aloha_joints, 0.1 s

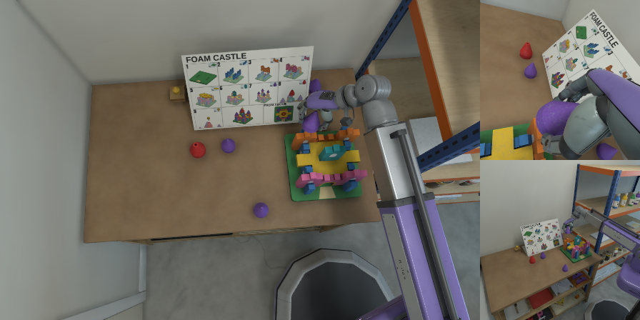R joints 14 97 151 31 -83 -40, 703 -46 1058, -21 16 -96, 84 53 -10, 45, tips 15 15 122, 24 75 123, 6 75 123, -8 28 66, -16 31 57. Torso joints 680. Base. Camera 438 316 2004, 25 -12 -96, -43 -90 0
[0.241, 1.697, 0.151, 0.544, -1.451, -0.704, 0.48, 0.015, 0.015, 0.122, 0.024, 0.075, 0.123, 0.006, 0.075, 0.123, -0.008, 0.028, 0.066, -0.016, 0.031, 0.057, 0.680, 0.000, 0.000, 0.000]

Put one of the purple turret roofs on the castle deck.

[0.220, 1.672, 0.133, 0.480, -1.362, -0.777, 0.33, 0.016, 0.028, 0.120, 0.023, 0.068, 0.122, 0.006, 0.068, 0.121, -0.008, 0.028, 0.064, -0.016, 0.031, 0.058, 0.680, 0.000, 0.000, 0.000]
